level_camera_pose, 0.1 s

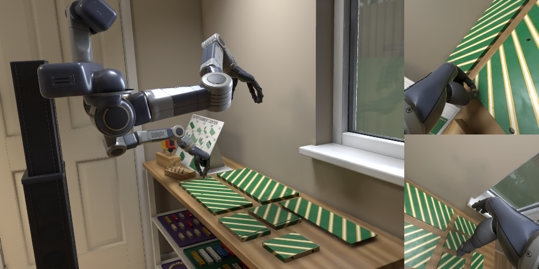R 146 151 1352, 0 100 0, 94 0 34, 96, tips 15 -12 123, 21 106 124, 4 106 125, -13 107 122, -28 104 102. L -25 526 1671, 2 100 0, -100 2 -5, 0, tips 15 -38 125, 17 -55 125, 6 -45 63, -10 -43 56, -22 -41 51. Base. Camera 1330, -1 20 98, 100 6 0
R537538588500600500594500534096t500500500i500500500m500500500r500500500l500500500 L494632668502600500400502495000t500500500i500500500m500500500r500500500l500500500 B500500500

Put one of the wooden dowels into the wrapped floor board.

Lt500501500i500499500
